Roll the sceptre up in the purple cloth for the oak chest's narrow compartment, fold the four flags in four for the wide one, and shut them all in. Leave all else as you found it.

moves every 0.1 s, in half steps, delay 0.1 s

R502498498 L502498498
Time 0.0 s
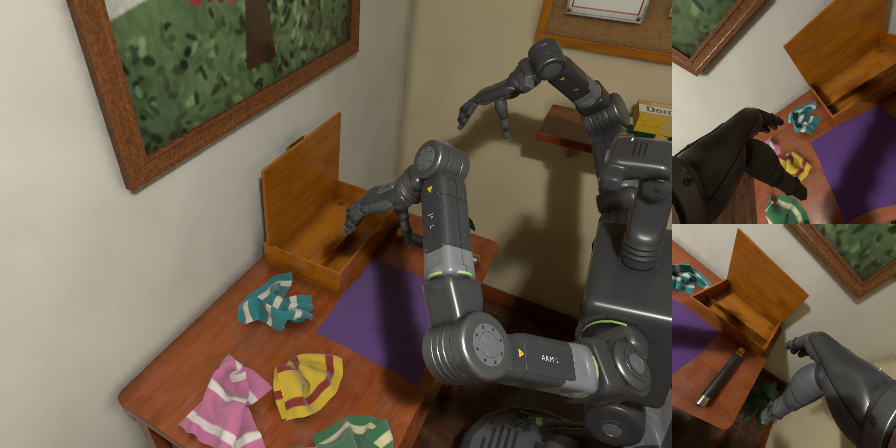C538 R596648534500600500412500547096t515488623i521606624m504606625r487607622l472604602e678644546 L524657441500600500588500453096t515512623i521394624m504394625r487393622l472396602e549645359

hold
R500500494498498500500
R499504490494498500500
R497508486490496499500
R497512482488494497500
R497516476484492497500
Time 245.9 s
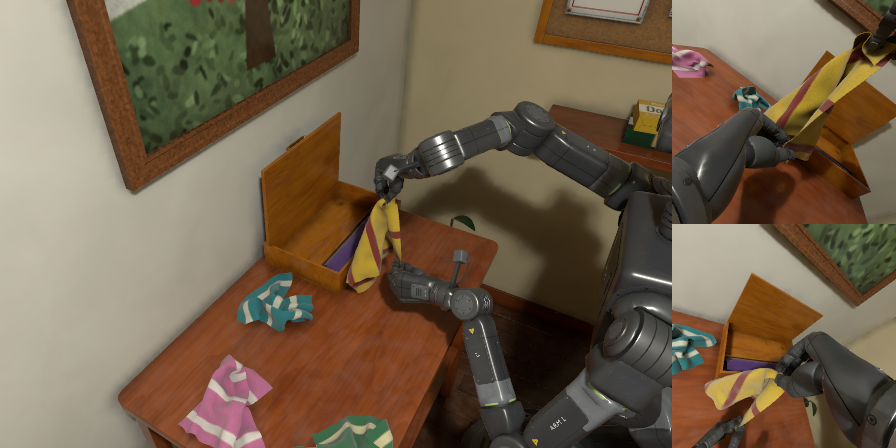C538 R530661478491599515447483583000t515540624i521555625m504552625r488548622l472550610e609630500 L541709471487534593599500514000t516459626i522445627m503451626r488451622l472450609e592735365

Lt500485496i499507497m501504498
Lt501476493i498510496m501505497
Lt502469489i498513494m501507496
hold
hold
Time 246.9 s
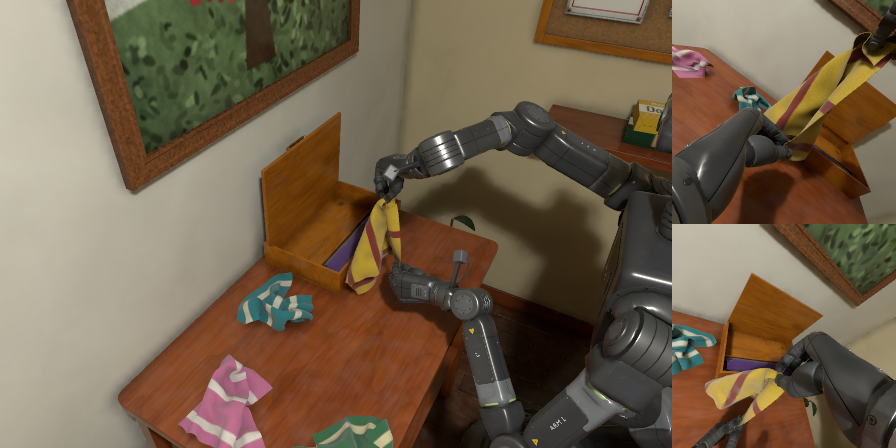C538 R530661478491599515447483583000t515540624i521555625m504552625r488548622l472550610e609630500 L541709471487534593599500514000t514456625i520444627m503452626r488453622l472451609e592735365

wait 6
R506498502500496500500 L500494496496502500500
R510500505500488500500 L498490492492506500500
R515500509500480500500 L497484486490508499500
R519500513498474500500 L495482482486510501500
R521502513498472498500 L495478480484512501500
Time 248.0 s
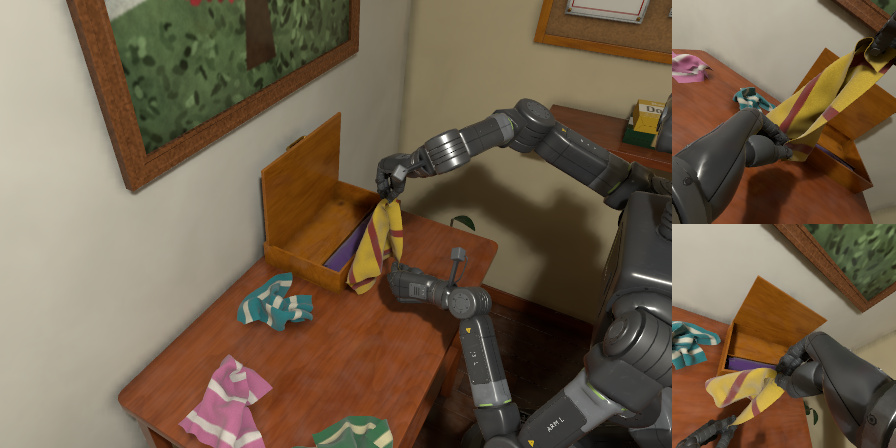C538 R531661479490599514439483577000t515540624i521555625m504552625r488548622l472550610e610630504 L541707468491539592600500510000t514456625i520444627m503452626r488453622l472451609e588733363

R519502513498470498500 L493478480484514499500
R519502511498470500500e529504548 L493478480484514499500
R519502511498470500500 L493478480484512501500
R519500511500470498500 L493478480484512501500e457460477
R519502513498472498500 L493478480484512501500e459458477
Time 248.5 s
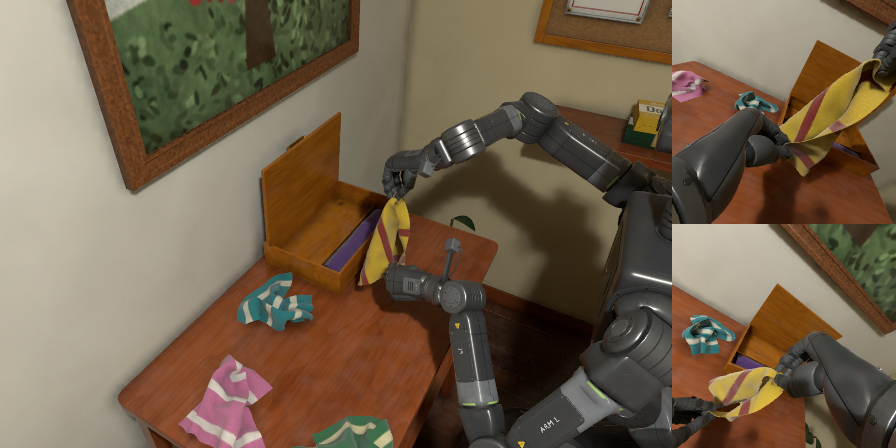C538 R536663482488599509420484558000t515540624i521555625m504552625r488548622l472550610e618631517 L539702463501552585600501498000t514456625i520444627m503453626r488453622l472451609e576724357

R519502511498472500500 L493478482484512501500
R519504511498470500500 L493478484486512499500
R517506511498470498500 L493478484484512501500
R517506511498472498500 L493476484484512503500
R517506509500472498500 L495476486484512505500
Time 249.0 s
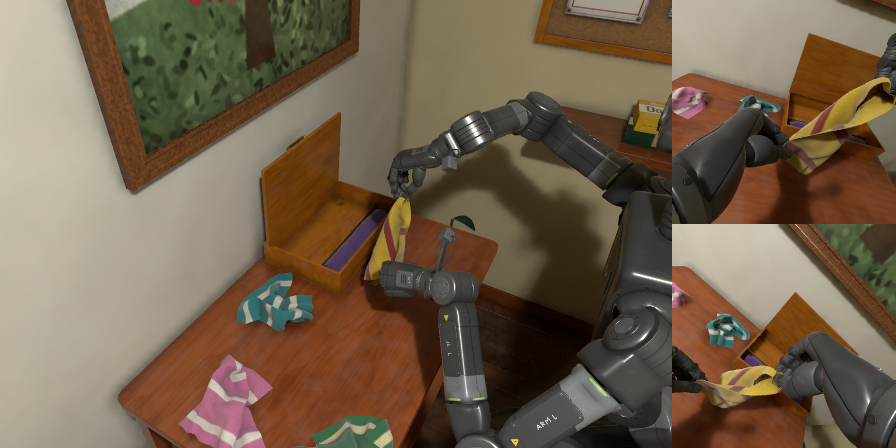C538 R540664485487599505407486535000t515540624i521555625m504552625r488548622l472550610e625635527 L537698457509564576599501487000t514456625i520444627m503453626r488453622l472451609e567714353

R515506509500470500500 L495476488484510507500
R516506507498470500500 L495476490484510507500
R515508509498470498500 L493474490484510507500
R515508509500472498500e523514519 L493474492486510507500
R514508507500472498500e523514521 L495474492486512507500
